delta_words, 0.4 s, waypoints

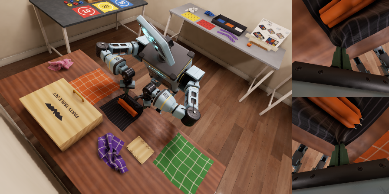R 24 955 809, 2 100 3, -100 2 -8, 2. L 170 955 687, 2 100 3, -9 -3 100, 2. Base. Camera 1005, 15 76 63, 98 -19 0

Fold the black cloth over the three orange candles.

R left 15 up 22 near 11 tipaway 3 tipright 2 close 2 L left 12 up 22 near 12 tipaway 2 tipright 2 close 2 B500500500
